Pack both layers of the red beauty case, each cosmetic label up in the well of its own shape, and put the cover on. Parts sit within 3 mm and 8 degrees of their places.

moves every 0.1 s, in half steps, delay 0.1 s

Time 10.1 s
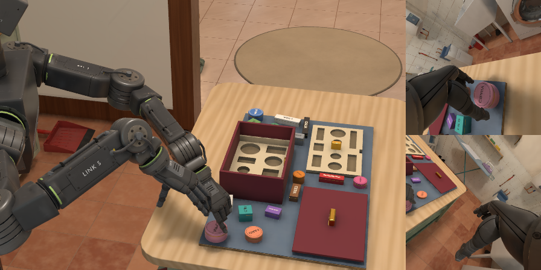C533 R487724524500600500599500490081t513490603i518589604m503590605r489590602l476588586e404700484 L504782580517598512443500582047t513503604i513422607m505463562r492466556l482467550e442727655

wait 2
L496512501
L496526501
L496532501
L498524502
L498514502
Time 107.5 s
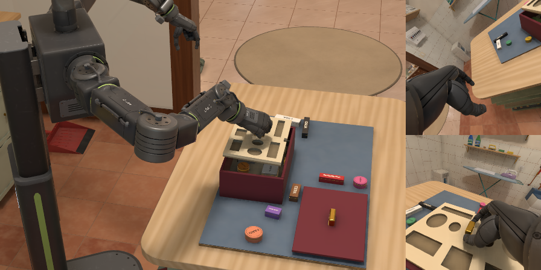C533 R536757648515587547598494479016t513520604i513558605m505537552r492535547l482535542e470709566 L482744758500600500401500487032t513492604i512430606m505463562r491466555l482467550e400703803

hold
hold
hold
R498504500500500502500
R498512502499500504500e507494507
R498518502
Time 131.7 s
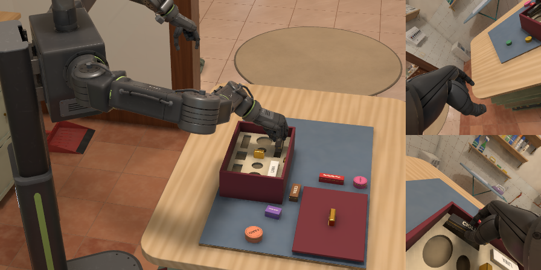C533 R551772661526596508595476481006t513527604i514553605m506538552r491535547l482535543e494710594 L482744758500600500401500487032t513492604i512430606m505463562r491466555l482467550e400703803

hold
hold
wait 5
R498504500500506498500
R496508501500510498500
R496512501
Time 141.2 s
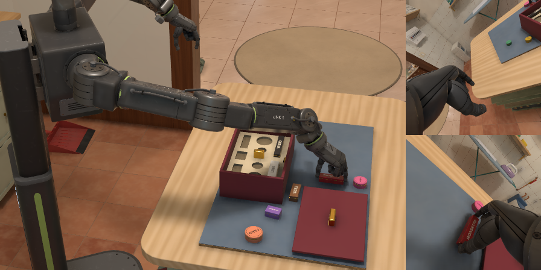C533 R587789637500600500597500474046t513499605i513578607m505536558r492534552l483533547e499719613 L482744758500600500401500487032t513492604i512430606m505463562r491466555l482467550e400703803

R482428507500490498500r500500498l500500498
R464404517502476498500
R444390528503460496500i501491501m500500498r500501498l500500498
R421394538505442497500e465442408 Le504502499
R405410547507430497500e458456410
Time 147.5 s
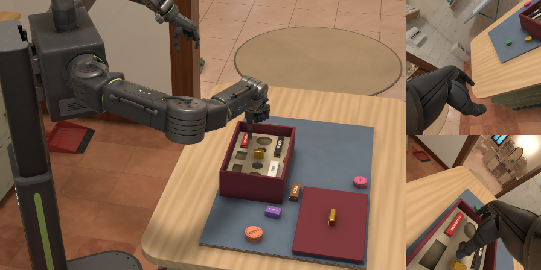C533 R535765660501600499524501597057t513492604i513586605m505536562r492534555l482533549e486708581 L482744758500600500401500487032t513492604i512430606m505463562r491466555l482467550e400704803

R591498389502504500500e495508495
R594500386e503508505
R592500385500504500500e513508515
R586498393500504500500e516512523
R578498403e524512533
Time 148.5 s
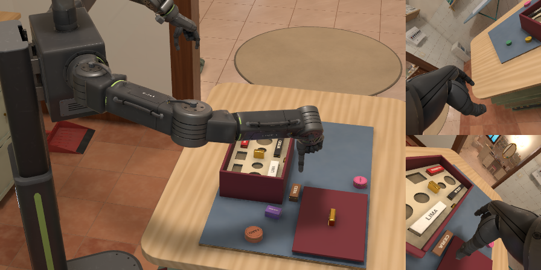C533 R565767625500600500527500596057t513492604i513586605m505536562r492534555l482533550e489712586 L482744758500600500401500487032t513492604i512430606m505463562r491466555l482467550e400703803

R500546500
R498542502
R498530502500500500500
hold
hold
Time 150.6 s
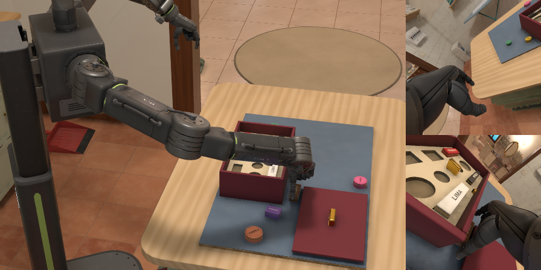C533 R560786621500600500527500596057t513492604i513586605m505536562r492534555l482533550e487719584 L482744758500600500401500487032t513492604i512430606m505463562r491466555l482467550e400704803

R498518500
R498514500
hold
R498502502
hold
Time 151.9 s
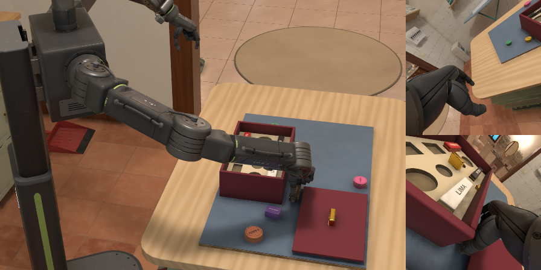C533 R560789621500600500527500596045t513500605i513579606m505536562r492534555l482533550e487721585 L482744758500600500401500487032t513492604i512430606m505463562r491466555l482467550e400704803

Rt500505500i500497500
Rt500504500i500497500
Rt500504500i500497500
Rt500504500i500497500
hold
Rt500501500i499500500
Rt500505500i500495500m500500499r500500499
Rt500510500i500490500m500500497r500500497l501500498
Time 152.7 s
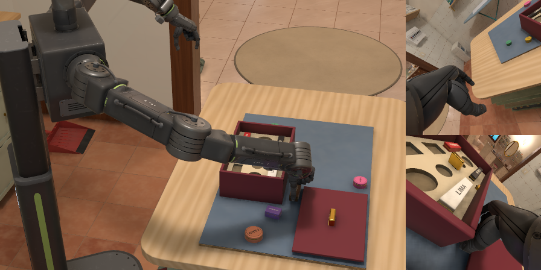C533 R560789621500600500527500596038t513505605i513576606m505536562r492534555l482533550e487721585 L482744758500600500401500487032t513492604i512430606m505463562r491466555l482467550e400704803

R498496500t500511500i501488500
R496486499t501512500i501488500m500500497
R496472499m500500497r500500498l500500498
R496448501r500500498
R498424502t500512499m500500497r500500498l500500498
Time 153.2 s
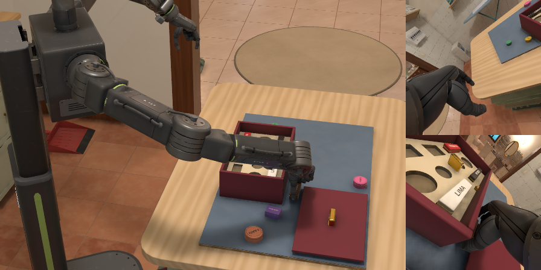C533 R560787621500600500527500596036t513506605i513574606m505536557r492534551l482533547e487719584 L482744758500600500401500487032t513492604i512430606m505463562r491466555l482467550e400704803

R498402500
R496390501m500500497r500500498l500501498
R489392502500500502500e493454484
R476404508
R450430515497498506500m500501499r499501499l500501499
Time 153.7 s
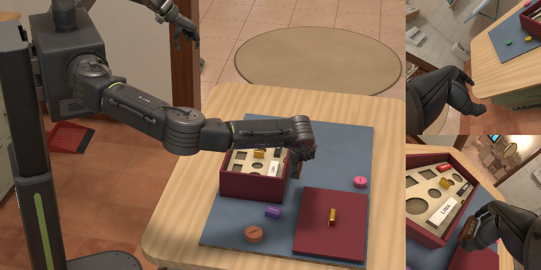C533 R559768621500600500527500596036t513507605i513574606m505536554r492534549l482534544e485712580 L482744758500600500401500487032t513492604i512430606m505463562r491466555l482467550e400704803

R422454523496496509500
R393476534493496513500
R374488541493494515500
R365498543493494517500m500501500r500501499l500500499
R370500542493494517500
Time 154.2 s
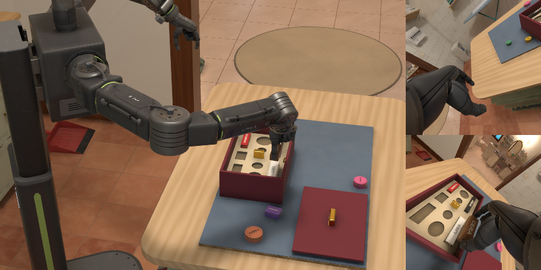C533 R543758627494600496525505597037t513507605i513574606m505537553r491534548l482535544e476708571 L482744758500600500401500487032t513492604i512430606m505463562r491466555l482467550e400703803

R391508536493496513500
R417518527496496511500
R448534516
R472550509
R487558504
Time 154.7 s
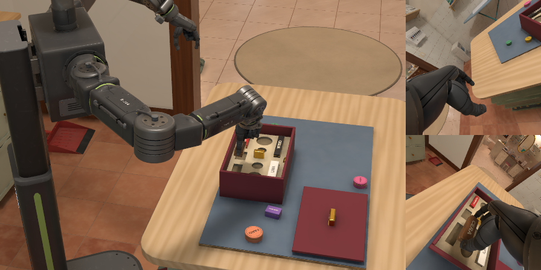C533 R520762634486599491521512597037t513507605i513574606m505538553r491535547l481535543e469709565 L482744758500600500401500487032t513492604i512430606m505463562r491466555l482467550e400703803

R494558501
R496546499
R498532500
R498516500
hold
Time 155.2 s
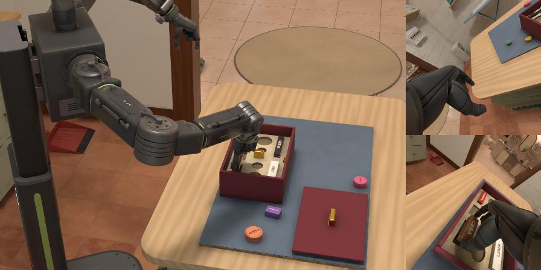C533 R520772634485598491521512597037t513507605i513574606m505538553r491535547l481535543e470711566 L482744758500600500401500487032t513492604i512430606m505463562r491466555l482467550e400703803

hold
hold
R496504499498500500500
R496508497498498500500
R497512495
R498512498
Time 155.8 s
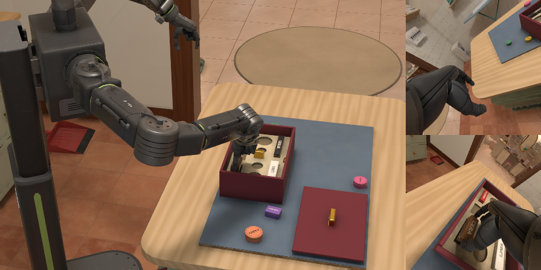C533 R519774633485598490521513597037t513507605i513574606m505538553r491535547l481535543e470711566 L482744758500600500401500487032t513492604i512430606m505463562r491466555l482467550e400703803

R500508498
R502504500500500498500
R500502502500500492500
R495502505501500484500
R491504502504500478500
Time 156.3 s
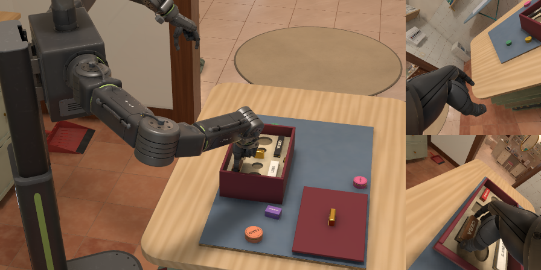C533 R520776633488599490521512597037t513507605i513574606m505538553r491535547l481535543e470711566 L482744758500600500401500487032t513492604i512430606m505463562r491466555l482467550e400703803

R488504498510500478500
R491506494516500483500
R493504493516500491500
R497504495511500496500
hold
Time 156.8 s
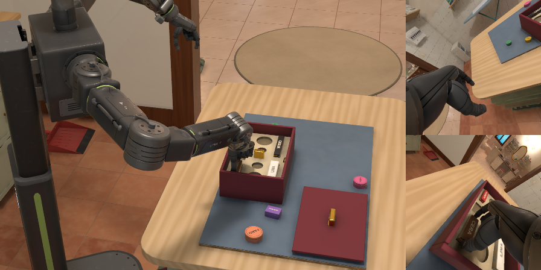C533 R519777633500600498522502598037t513507605i513574606m505538553r491535547l481535543e465711562 L482744758500600500401500487032t513492604i512430606m505463562r491466555l482467550e400703803

hold
hold
Rt501509500i500491500r500501500
Rt500503500i500497500
Rt500499500i500501500r500499500
Rt500499500i500501500r500499500
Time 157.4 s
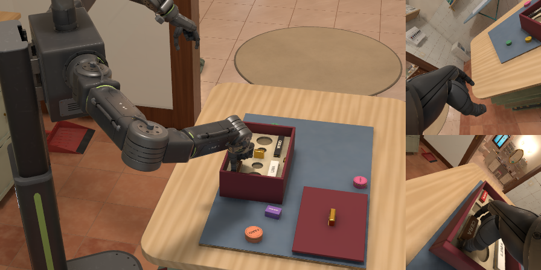C533 R519777633500600500522500598038t513506605i513575605m505538553r491536547l481535543e464711562 L482744758500600500401500487032t513492604i512430606m505463562r491466555l482467550e400703803

Rt500498500i500502500
Rt500498500i500502500
Rt500497500i500503500
Rt500495500i500502500m500499503r500500502l500500501
R498498500m500499506r500499505l501498505
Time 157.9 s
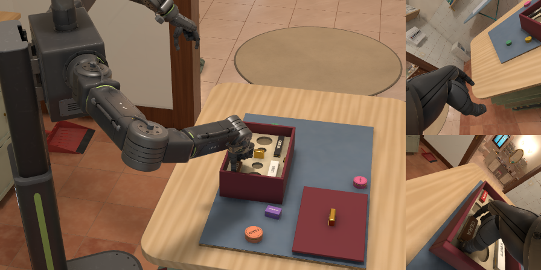C533 R519777633500600500522500598044t513502605i512579605m505538554r492535548l481535543e464711562 L482744758500600500401500487032t513492604i512430606m505463562r491466555l482467550e400703803

Rm500498506r500499504l500499504
R498496500m500500505l501498503
R498488500m500500504r500500502l501499502
R498474500l501499502
R498452500r500500502l500500502
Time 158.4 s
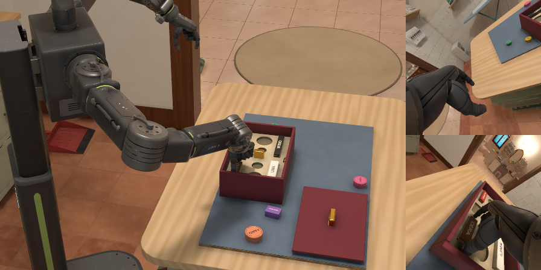C533 R519776633500600500522500598047t513499605i512579605m505537561r492534552l482533548e464711562 L482744758500600500401500487032t513492604i512430606m505463562r491466555l482467550e400703803

R496434499r500500502
R500432490502504502500l500500501
R503442476502510509500r500500502l500500501
R510464449505522517500r500500501
R515482421508534524500
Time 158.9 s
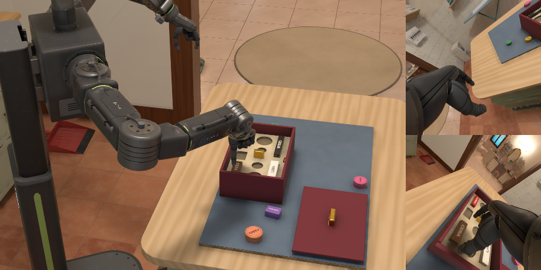C533 R519764630498600501525500597047t513499605i512579605m505537562r492534555l482532550e461710560 L482744758500600500401500487032t513492604i512430606m505463562r491466555l482467550e400703803

R521496392512546531500
R523500372517554536500
R523500360523560539500
R524500356527562538500e473504491
R524502356530560534500e481508492 Le502504502
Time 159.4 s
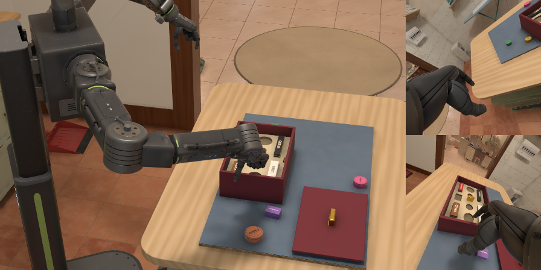C533 R524763606476595518559499581047t513499605i512579605m505537562r492534555l482533550e454709557 L482744758500600500401500487032t513492604i512430606m505463562r491466555l482467550e400703803

R521504359529558530500
R518508379528552524500
R513516401523542519500
R509532434516528511500
R505548464507516505500
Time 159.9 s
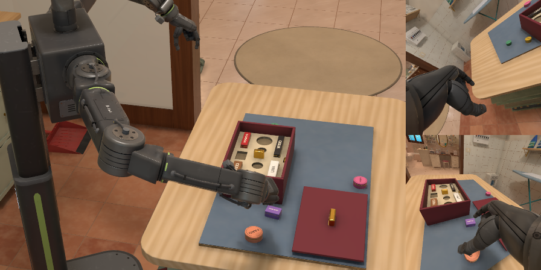C533 R528765579471582550586500551047t513499605i512579605m505537562r492534555l482533550e452710556 L482744758500600500401500487032t513492604i512430606m505463562r491466555l482467550e400704803

R501568486
R499576496500502500500
R498564500
R498546502
R497530504
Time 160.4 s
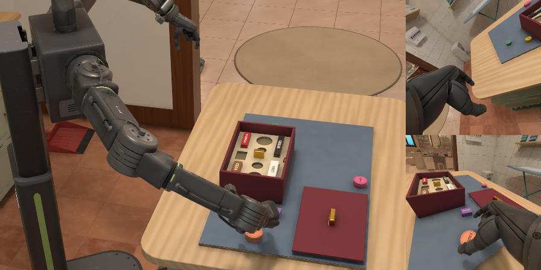C533 R529779577471581552587500549047t513499605i512579605m505537562r492534555l482533550e458713559 L482744758500600500401500487032t513492604i512430606m505463562r491466555l482467550e400704803

R497526504
R498524502
R498524500
R496518499
R496510499
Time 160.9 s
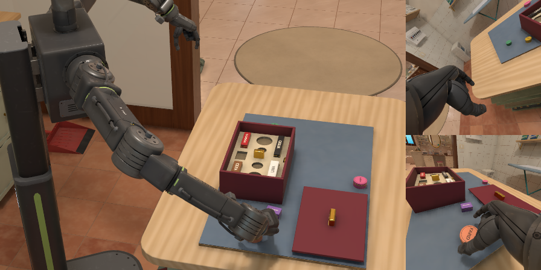C533 R529784577471581551587500549047t513499605i512579605m505537562r492534555l482533550e460715560 L482744758500600500401500487032t513492604i512430606m505463562r491466555l482467550e400704803

hold
hold
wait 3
R498498502
R497498504
hold
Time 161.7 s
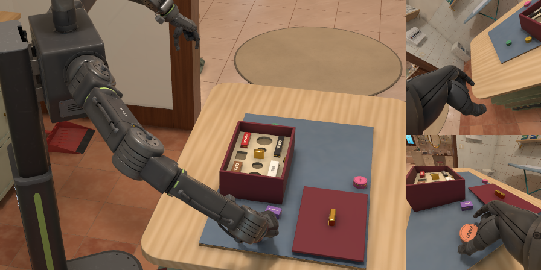C533 R529785577472581551587500549047t513499605i512579605m505537562r492534555l482533550e460716560 L482744758500600500401500487032t513492604i512430606m505463562r491466555l482467550e400704803

hold
hold
R499508504
R498520502e503522507
R498526502e505530505
R496522499
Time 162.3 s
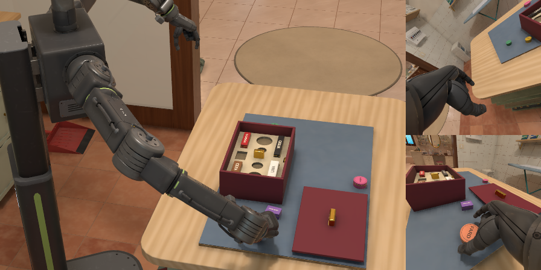C533 R529787578471581551587500549047t513499605i512579605m505537562r492534555l482533550e460718561 L482744758500600500401500487032t513492604i512430606m505463562r491466555l482467550e400704803

R496510499
hold
hold
R498498502
hold
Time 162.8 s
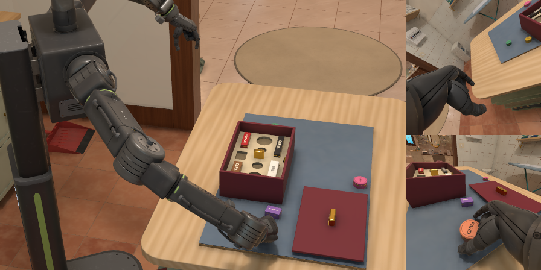C533 R529789578472581551587500549047t513499605i512579605m505537562r492534555l482533550e460719561 L482744758500600500401500487032t513492604i512430606m505463562r491466555l482467550e400704803

Rt500502500i500498500
Rt500504500i500496500
Rt500504500i500496500
Rt500504500i500496500
Rt500504500i500496500
Ri500496500
Rt500503500i500496500
Rt500503500i500496500
Rt500503500i500495500
Rt500503500i500495500
Rt500504500i500495500
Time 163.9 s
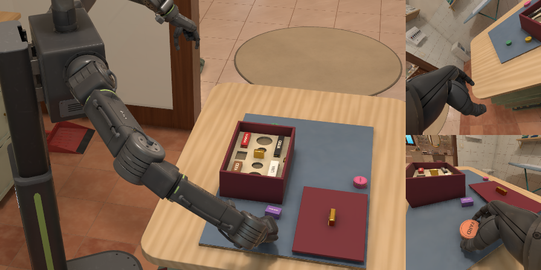C533 R529790578472581551587500549032t513508605i513568605m505537562r492534555l482533550e460719561 L482744758500600500401500487032t513492604i512430606m505463562r491466555l482467550e400704803

Rt500504500i500495500
Rt500504500i500494500
Rt500502500i500497500
Rt501507499i501493498m500500499r500500499l500500499
Rt501512499i502489498m500500497r500500497l501500498
Ri501488498
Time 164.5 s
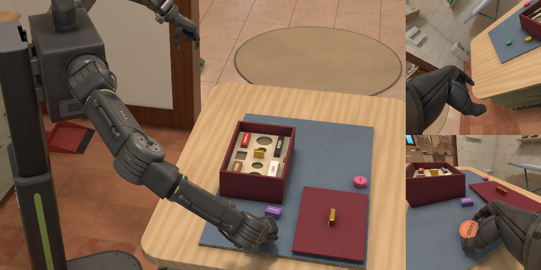C533 R529790578472581551587500549026t513511605i513563605m505537562r492534555l482533550e460719561 L482744758500600500401500487032t513492604i512430606m505463562r491466555l482467550e400704803

R498488502t500513498i501488498m500500497l501501498
R497474504i501487498m500500497r500500498l501500498
R498448512r500500498
R501424525t501513498m500500497r500500498l500500498
R504402552498500498500
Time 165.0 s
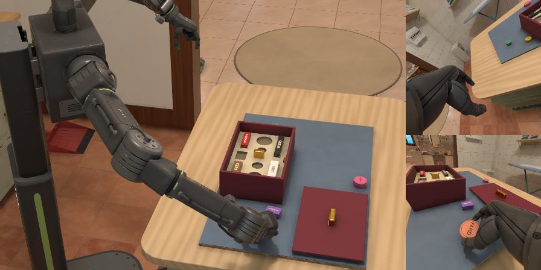C533 R529784578472581551587500549026t512512604i513563606m505537557r492534551l483533546e459717560 L482744758500600500401500487032t513492604i512430606m505463562r491466555l482467550e400704803

R509392581m500500498r500500498l500500498
R513398613498500498500m500500498r500500498l500500498
R515414633496500497500
R516440646
R518464648496500497500m500501499r500501499l500501499
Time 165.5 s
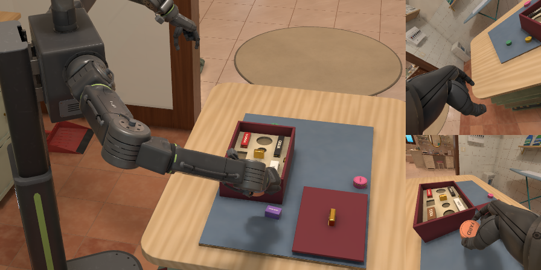C533 R532764602473583549587500549025t512512604i513563606m505537554r492534549l482533544e455706557 L482744758500600500401500487032t513492604i512430606m505463562r491466555l482467550e400704803

R518482650499500496500
R518492650497500495500
R518494650
R519494651497500495500r499501499l500501500
R519496651
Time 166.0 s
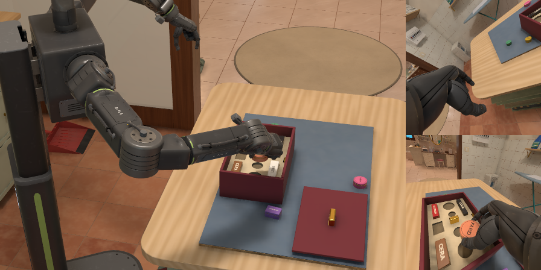C533 R536762631474584547587500549026t512512604i513563606m505538553r492535548l482534543e462715561 L482744758500600500401500487032t513492604i512430606m505463562r491466555l482467550e400704803

R518496650497500495500e575560566
R516498646e575550574
R514498635496502497500
R513502613496502497500
R508508585
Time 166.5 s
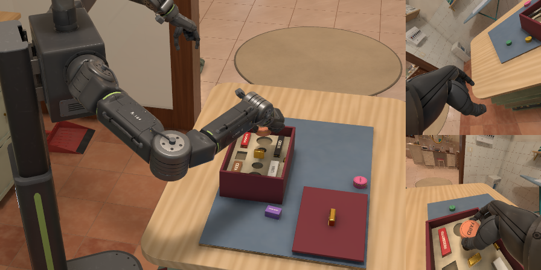C533 R540761661475586545587500549026t512512604i513563606m505538553r491535547l482535543e477727574 L482744758500600500401500487032t513492604i512430606m505463562r491466555l482467550e400704803

R504522552498500498500
R501536527
R500548508
R500552502
R498544500
